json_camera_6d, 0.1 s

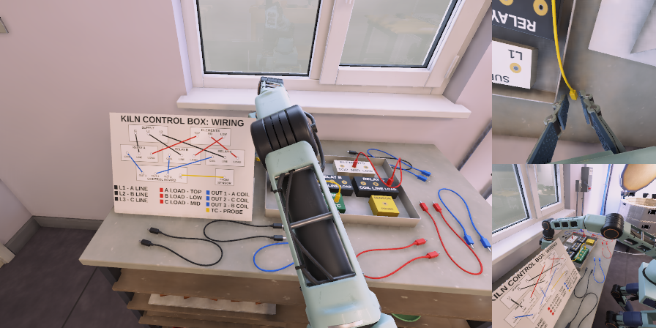R 45 -38 914, -9 63 77, -92 25 -32, 26. Base. Camera 589, 0 -77 -63
{"arm": {"position": [0.045, -0.038, 0.914], "rotation": [0.393, 0.732, -0.556, -0.915, 0.252, -0.315], "gripper": 0.026}, "base": [0.000, 0.000, 0.000]}

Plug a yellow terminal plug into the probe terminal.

{"arm": {"position": [0.046, -0.037, 0.915], "rotation": [0.393, 0.733, -0.556, -0.915, 0.252, -0.315], "gripper": 0.026}, "base": [0.000, 0.000, 0.000]}
